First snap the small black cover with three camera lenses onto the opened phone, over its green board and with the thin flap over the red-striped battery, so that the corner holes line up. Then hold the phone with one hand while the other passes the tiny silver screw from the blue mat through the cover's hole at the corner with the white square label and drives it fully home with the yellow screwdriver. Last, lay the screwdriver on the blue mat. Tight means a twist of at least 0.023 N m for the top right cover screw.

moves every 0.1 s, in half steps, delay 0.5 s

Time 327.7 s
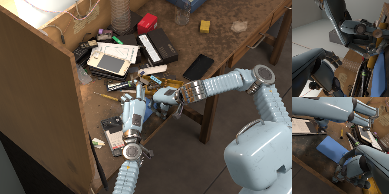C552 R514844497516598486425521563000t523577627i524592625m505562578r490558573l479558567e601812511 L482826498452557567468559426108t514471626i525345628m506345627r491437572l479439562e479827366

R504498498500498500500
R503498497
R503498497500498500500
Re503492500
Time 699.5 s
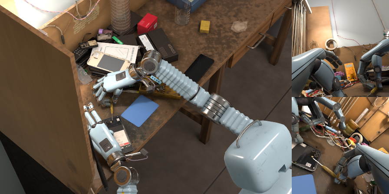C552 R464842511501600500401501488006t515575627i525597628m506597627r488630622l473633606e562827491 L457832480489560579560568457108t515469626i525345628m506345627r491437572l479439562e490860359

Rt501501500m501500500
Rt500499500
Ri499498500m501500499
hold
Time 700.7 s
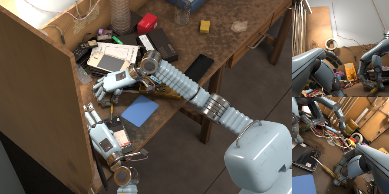C552 R464842511501600500401501488010t516571628i524596627m507598627r488630622l473633606e562827491 L457832480489560580560568457108t515469626i525345628m506345627r491437572l479439562e490860359

R501502501500498503500t500497501i499500501m500499499
R501502501500500503500t500499500m501498499
R500502500499500504500t500498500m501498498
R501502499499500504500i500499500
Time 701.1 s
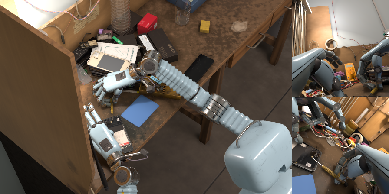C552 R464842511501600500401501488005t515576627i525597627m506598628r488630622l473633606e562827491 L457832480489560580560568457108t515469626i525345628m506345627r491437572l479439562e490860359

R503502500500500503500t499494501
R501502501500500503500t499496501m499501501
R500502500t499498501m499502502
Rt500501500i500500499
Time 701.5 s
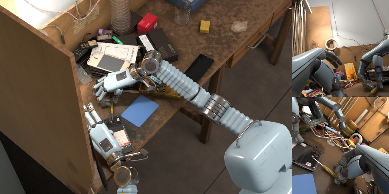C552 R465842511499600500401499487006t516575627i524597628m507597627r488630622l473633606e562828491 L457832480489560580560568457108t515469626i525345628m506345627r491437572l479439562e490860359

Rt500504499
Rt501507499
R500504500t501505499
hold
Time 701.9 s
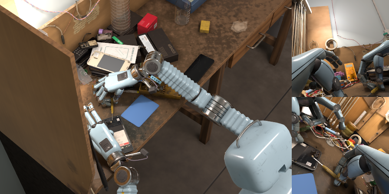C552 R465842511497600499401497487009t515571628i524597628m507596626r488630622l473633606e563830492 L457832480489560580560568457108t515469626i525345628m506345627r491437572l479439562e490860359

Rt501503499i500502500m500501500
Ri500506500m500502500
Rt501500500i500507500m500503500
Rt500495501i500504500m500503500
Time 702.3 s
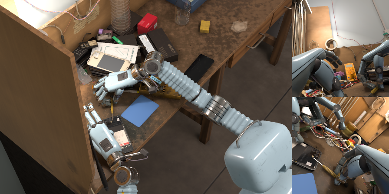C552 R465842511497600499401497487006t515575627i524597627m506598628r488630622l473633606e563830492 L457832480489560580560568457108t515469626i525345628m506345627r491437572l479439562e490860359

Ri500499500
Rt500494501i500497500m500499500
Rt500495501i500497500
Rt499496501m500498500
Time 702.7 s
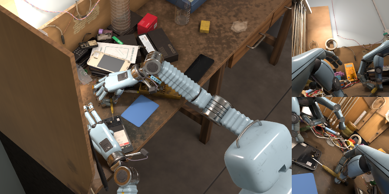C552 R465843511497600499401497487007t516577627i525601627m506600628r488630622l473633606e564830492 L457832481489560580560568457108t515469626i525345628m506345627r491437572l479439562e490860359

hold
Rt498498500m500499500
hold
Rt498499500
